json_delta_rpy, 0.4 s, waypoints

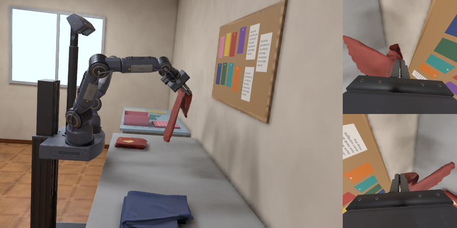R 640 -225 515, 69 43 -59, -65 0 -76, 4. L 639 225 514, 69 -42 -59, 65 0 76, 3. Base. Camera 376 -1758 642, 12 98 -16, 99 -10 10

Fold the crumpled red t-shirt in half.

{"right": {"position": {"x": -7.9, "y": 0.1, "z": 4.4}, "rotation": {"roll": -0.1, "pitch": -0.5, "yaw": 0.0}, "grip": 0.00}, "left": {"position": {"x": -7.8, "y": 0.5, "z": 4.2}, "rotation": {"roll": 0.0, "pitch": -0.5, "yaw": 0.1}, "grip": 0.00}, "base": {"forward": 14.9, "left": -2.0, "turn_left": 0.0}}
